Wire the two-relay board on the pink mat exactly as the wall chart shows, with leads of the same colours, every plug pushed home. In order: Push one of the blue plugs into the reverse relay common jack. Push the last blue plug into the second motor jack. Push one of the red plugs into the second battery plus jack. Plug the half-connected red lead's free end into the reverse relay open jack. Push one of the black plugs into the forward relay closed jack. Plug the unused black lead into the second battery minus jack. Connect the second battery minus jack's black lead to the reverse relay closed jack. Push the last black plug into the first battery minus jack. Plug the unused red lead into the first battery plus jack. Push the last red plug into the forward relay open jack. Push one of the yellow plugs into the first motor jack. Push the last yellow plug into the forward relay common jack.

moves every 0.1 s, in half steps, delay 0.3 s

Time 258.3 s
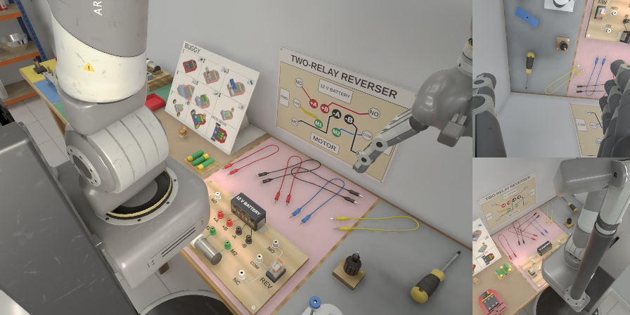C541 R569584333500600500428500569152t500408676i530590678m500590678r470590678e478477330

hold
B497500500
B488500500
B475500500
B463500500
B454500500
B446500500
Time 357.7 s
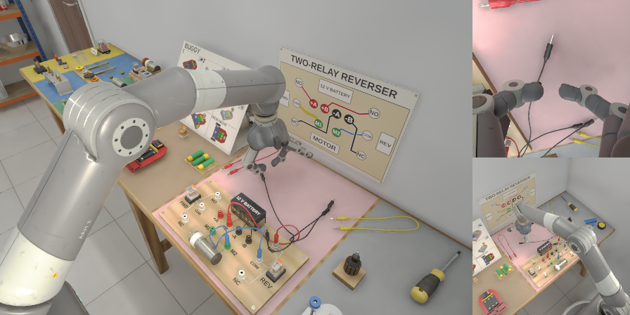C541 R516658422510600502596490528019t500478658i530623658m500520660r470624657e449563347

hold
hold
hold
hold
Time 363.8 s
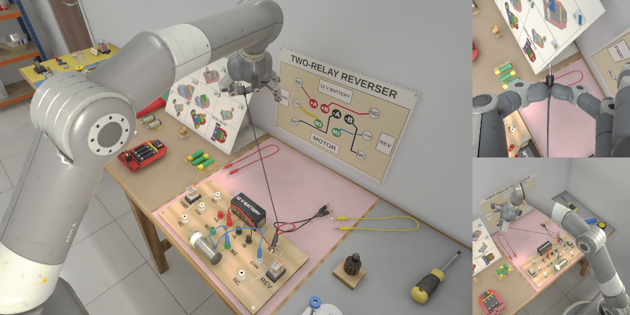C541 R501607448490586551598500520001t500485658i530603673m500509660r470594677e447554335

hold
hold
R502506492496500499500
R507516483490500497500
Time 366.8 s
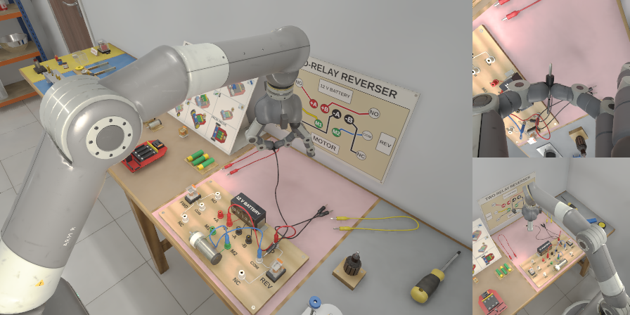C541 R522625407498599516599500512001t500485658i530603673m500509660r470594677e449551328

R535428450532516499500
R529426455532518499500
R523424461532518499500
R520422464532518498500
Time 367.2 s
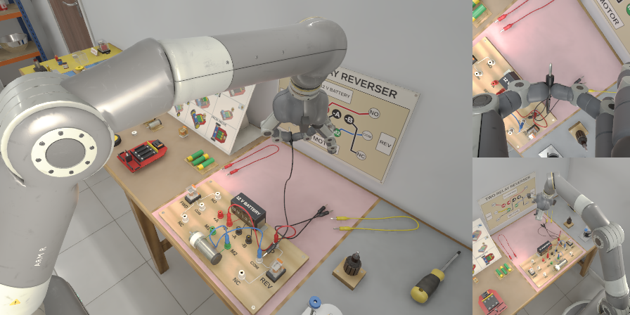C541 R531607394501591542600500498001t500485658i530603673m500509660r470594677e446544315

R517420467531518495500
R515420467531518495500
R513428471527516494500
R512436476523512495500
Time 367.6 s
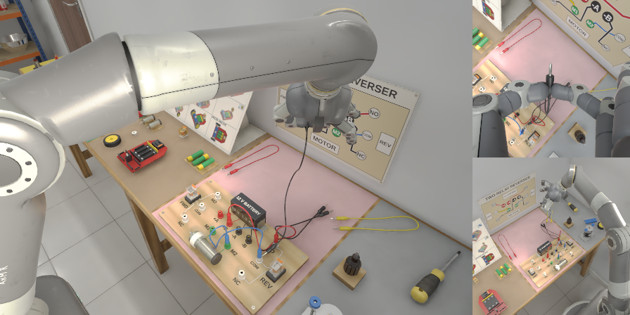C541 R536589386510578561599500484001t500485658i530603673m500509660r470594677e438539305

R504448487516508497500
R500460492509504499500
R499466496507502498500
R499470497504502499500
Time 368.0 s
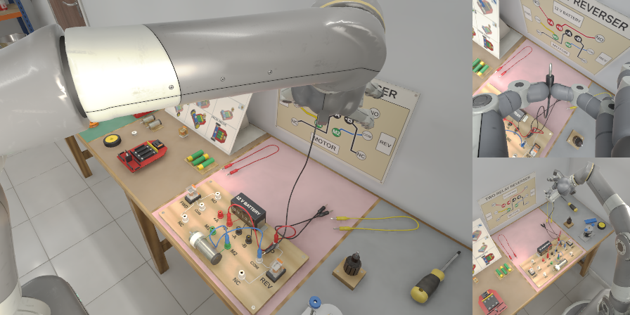C541 R539576382519567572597500475001t500485658i530603673m500509660r470594677e432536300

R497470497504502499500
R497470497504502499500
R497470495504502499500
R497470497503502499500
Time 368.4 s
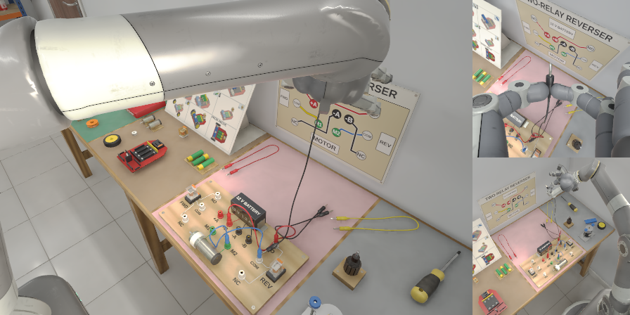C541 R538568381521563575596500473001t500485658i530603673m500509660r470594677e430535299

R497470497503502499500
R496472499504502499500
R497478497
R499486497503500499500
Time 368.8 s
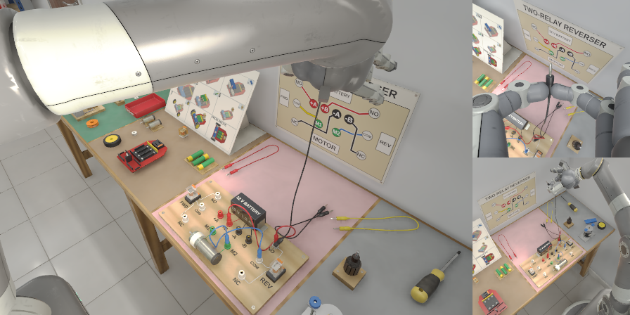C541 R537561380523561576596500471001t500485658i530603673m500509660r470594677e429535299

hold
hold
hold
hold
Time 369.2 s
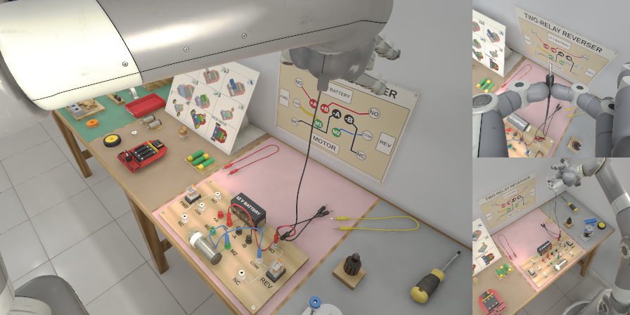C541 R537558380523560577596500471001t500485658i530603673m500509660r470594677e428535298

R497496501
R497490501
R496480501
R494470500
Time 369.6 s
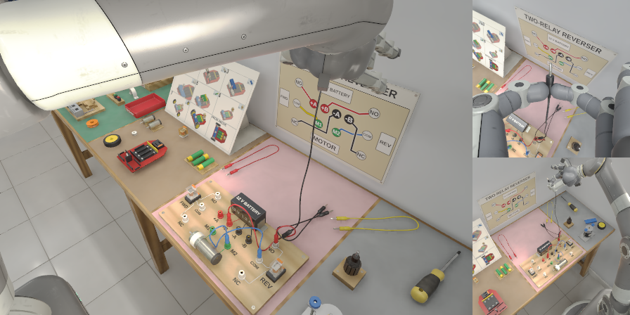C541 R537558380523559577596500471001t500485658i530603673m500509660r470594677e428535298

R492462500
R489456501502500501500
R490458505
R490462512
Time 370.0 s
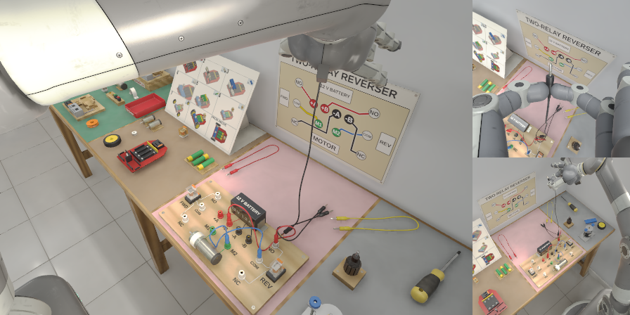C541 R536552380523559577596500471001t500485658i530603673m500509660r470594677e428535299

R491472522501498498500
R490480532501496498500
R491490541
R492496546500498500500
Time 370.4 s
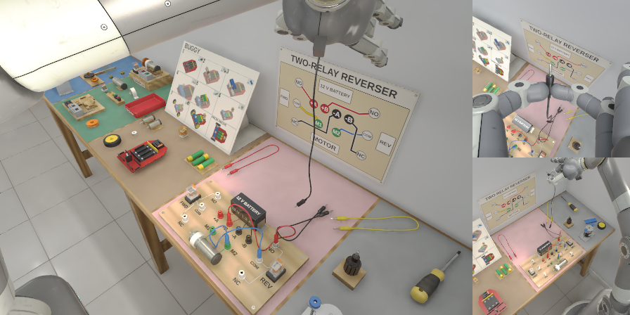C541 R533543382523559577596500471001t500485658i530603673m500509660r470594677e429535300

R491500549500496500500
R492502552500496500500
R492502552500496500500
R493502550500496500500
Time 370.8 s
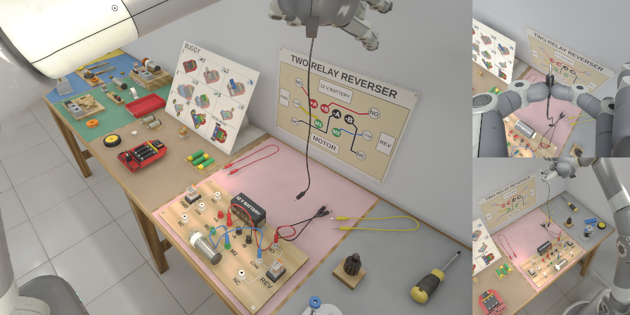C541 R531542392521559578597500474001t500485658i530603673m500509660r470594677e432536303

R493500550500496500500
R493502550498496499500
R491506549
R493510544499496502500
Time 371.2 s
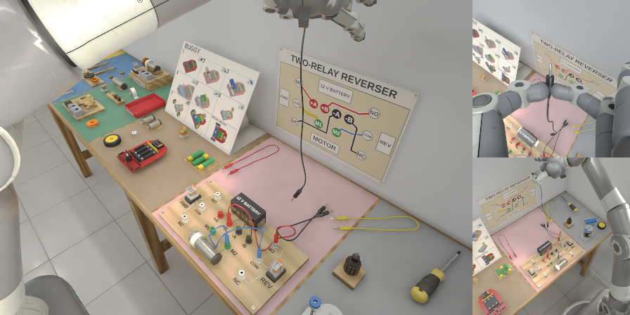C541 R530542402519559578597500477001t500485658i530603673m500509660r470594677e436538307

R493516536497496501500
R497528530497494501500
R495536522496494499500
R498544512496494501500e507502498
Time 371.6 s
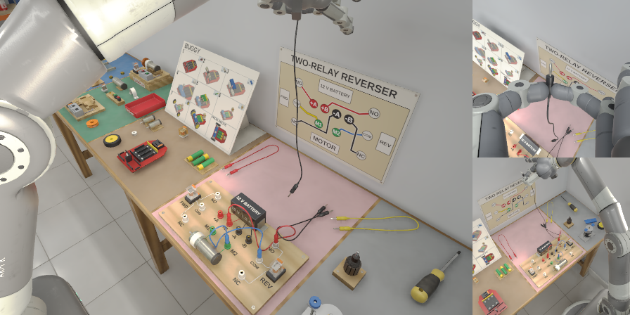C541 R528544412516561578598500479001t500485658i530603673m500509660r470594677e440541312

R496550507495492503500e509504497
R499554504494492500500e508504500
R493554502491488501500e510504503
R490550497489486501500
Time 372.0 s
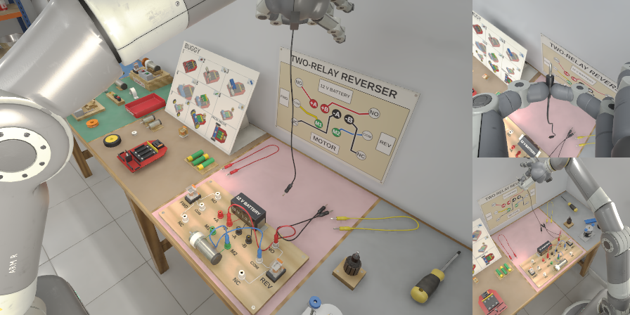C541 R527553417512563576599500484001t500485658i530603673m500509660r470594677e441542312

R490548491487486500500
R487544489487484500500
R487538489489484501500
R490532491489488501500
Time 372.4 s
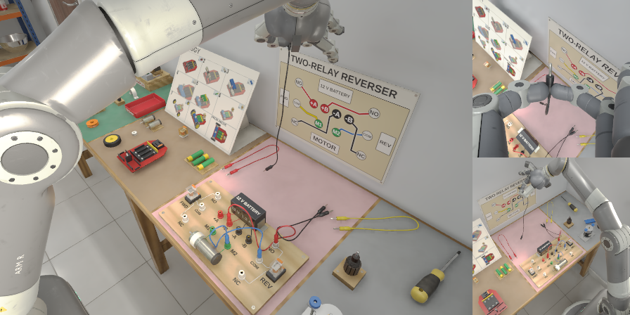C541 R526565417505569573600500493001t500485658i530603673m500509660r470594677e443543313

R494522494491492501500
R495512496496494501500
hold
R499502497
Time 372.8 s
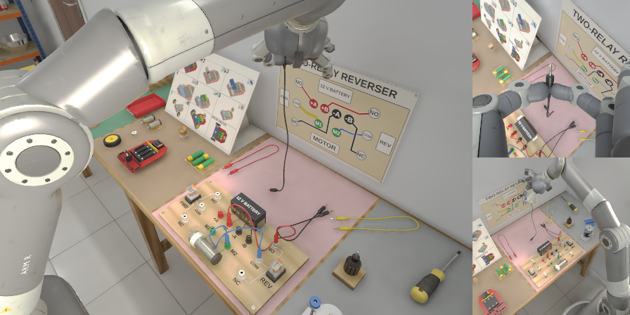C541 R523573414498574567600500503001t500485658i530603673m500509660r470594677e445544314

R498500499
hold
R500502500498498499500
R497514497494488500500
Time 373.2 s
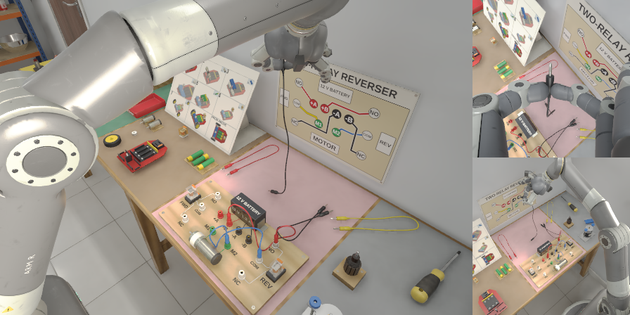C541 R523574414496575566600500505001t500485658i530603673m500509660r470594677e445544314

R495532494490474499500
R492562491484452497500
R485584487477434493500t500504498m500491494
R481598486474424488500
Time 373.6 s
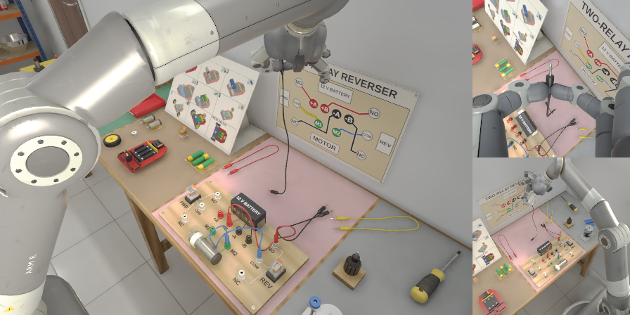C541 R522577413491578562599500515001t500485658i530603673m500509660r470594677e449546316

R480600483473420485500
R483598482475422480500
R488596484475422473500
R491590482477422466500
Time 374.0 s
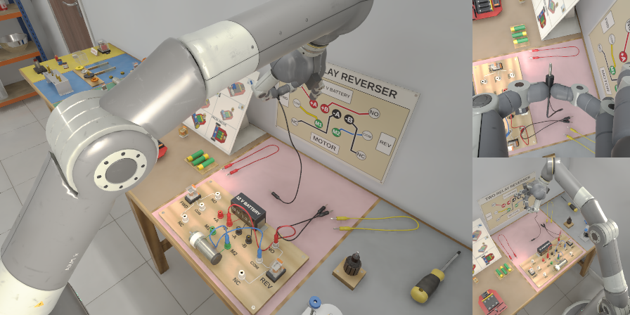C541 R518597409471589536577499564001t500485658i530603673m500509660r470594677e462559326

R497588482481424460500
R500582479488428458500
R501580477492430458500
R501574477501434458500e457448449
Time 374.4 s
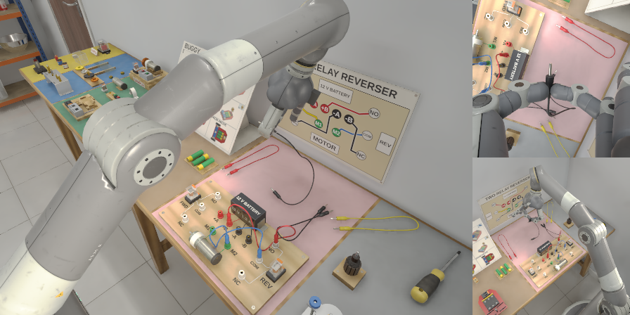C541 R516616406478597509535499594001t500485658i530603673m500509660r470594677e459560331

R500570479506438462500e460450441
R501568477509440465500e460456446
R499570483512442468500
R495572482515446473500
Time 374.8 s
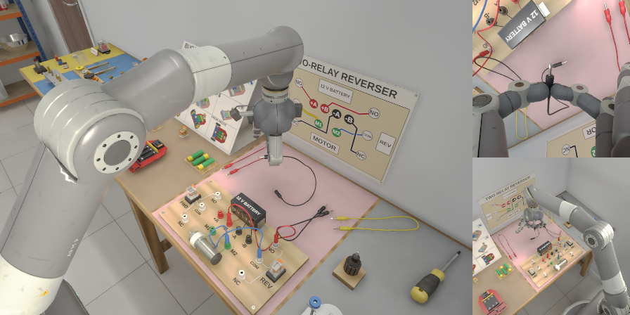C541 R518636400510599503477500597001t500485658i530603673m500509660r470594677e450549322

R491570482512454483500
R488564486509464490500
R485554487506478494500
R484540484503490497500
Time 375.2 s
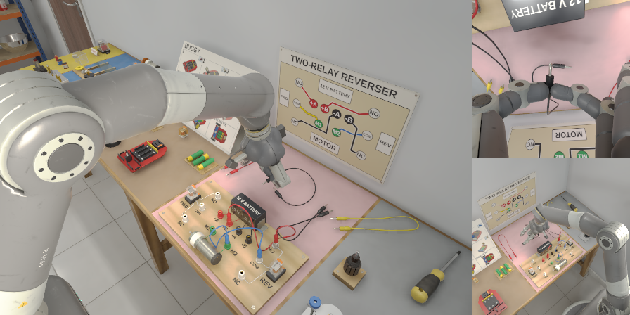C541 R517649397524596516443500582001t500485658i530603673m500509660r470594677e446544313

R487524488
R494514492
hold
R498500499
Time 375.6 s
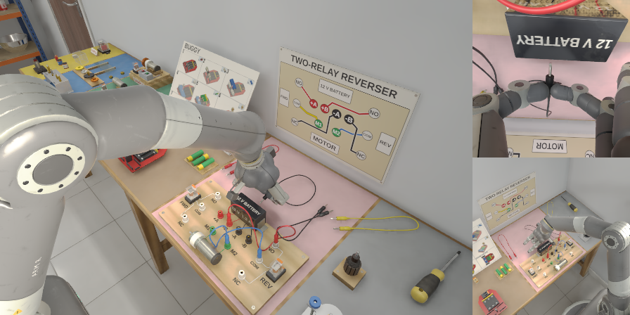C541 R514660394525594523431500573001t500485658i530603673m500509660r470594677e446543311

hold
hold
R499498497
R497494497
R494488494
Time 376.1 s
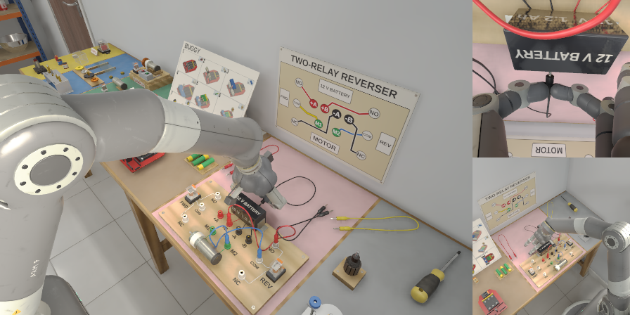C541 R514661393525594523432500573001t500485658i530603673m500509660r470594677e446543310

R492482491499500502500
R490480491496500505500
R487482488494500506500
R485484487491500508500
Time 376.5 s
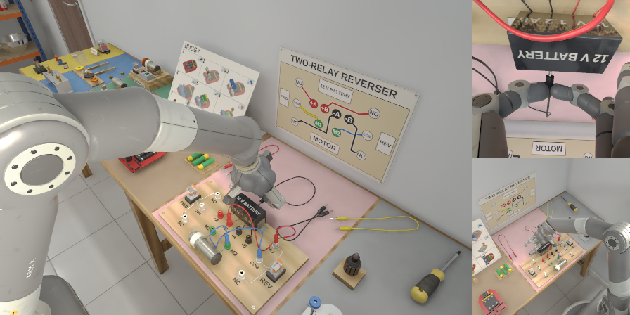C541 R512659392525594523431500573001t500484658i530603673m500509660r470594677e444542309

R484484484490500512500
R486486485489500513500
R487490488490500512500
R490494493491500508500t500506496m500492496
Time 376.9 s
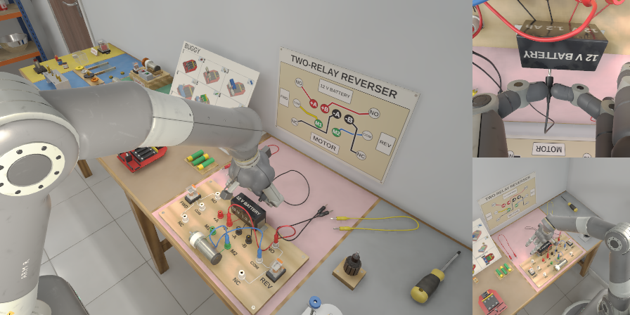C541 R509655389518597517431500573002t500484659i530603673m500509660r470594677e443541308

R494496494494500505500
R497496497
hold
hold
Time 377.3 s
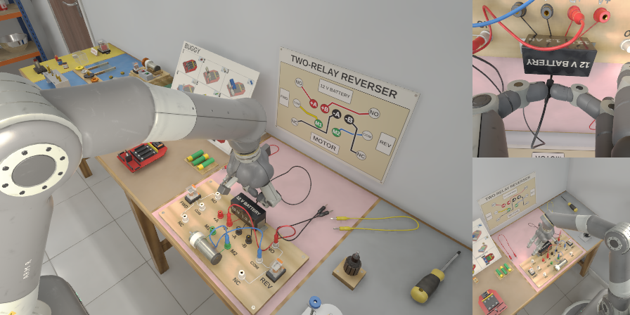C541 R507653387513598512431500573002t500484659i530603673m500509659r470594677e444542309

hold
hold
R502496501t500509495i500506496m500488494r500503498
R503490503t500512493m500483490
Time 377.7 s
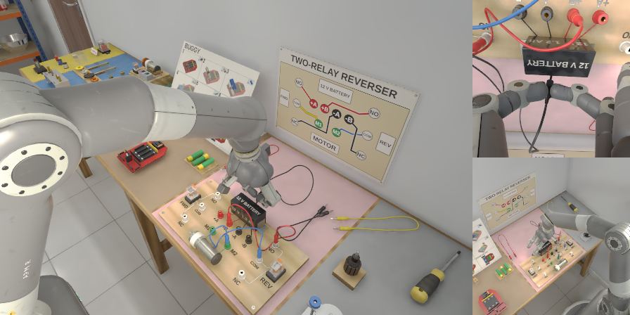C541 R507653387513598512431500573002t500484659i530603673m500509660r470594677e443542309

R503478503t500513492r500501499
R501466503i500504497m500483489
R491452501r500499501
R476444497501500498500r500499501
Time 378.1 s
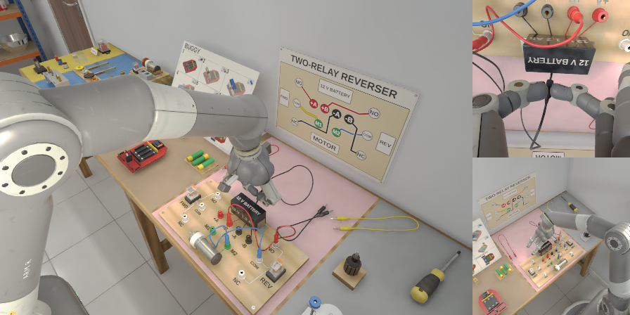C541 R508651388513598512431500573001t500484659i530605672m500508660r470596675e443542309

R454450494503502497500
R433462492504500495500
R419480491505500491500
R409494488507500492500
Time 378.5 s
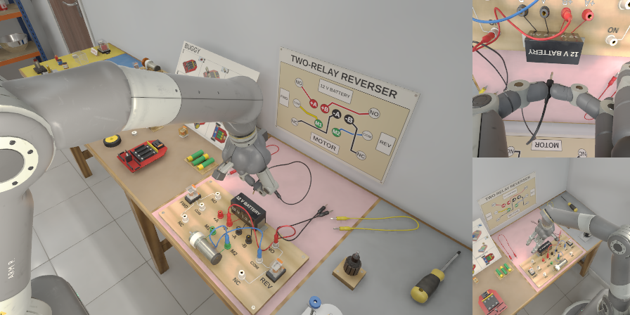C541 R502640387514598513432500573001t500484659i530603674m500508660r470595676e434538306

R404500486507500492500
R406500487507500490500
R405500489507500490500
R407502490507500492500
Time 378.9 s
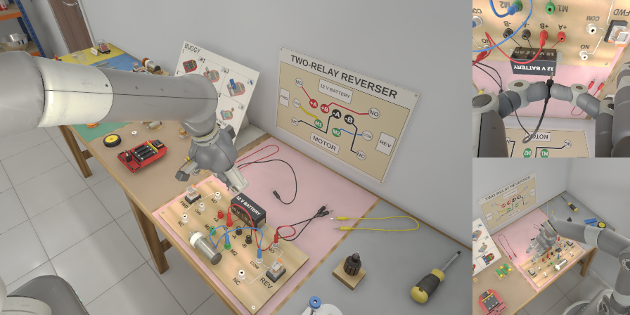C541 R483637385521596518432501573001t500484659i530602674m500508660r470595676e413532300

R413508489506500494500
R428518490506498495500e426508477
R452534493505498497500
R474550496503500499500
